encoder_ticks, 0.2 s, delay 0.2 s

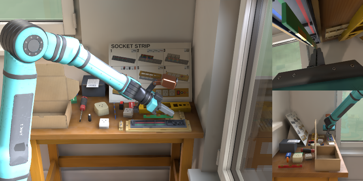R joints 7 9 122 -88 33 114, 759 -211 66, 54 -62 -57, 76 65 1, 2. Base. Camera -410 -989 918, 68 57 -47, 64 -77 0
2130,2148,3438,1050,2427,3350,2,0,0,2048

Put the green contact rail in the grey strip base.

2113,2121,3488,1033,2438,3386,0,0,0,2048
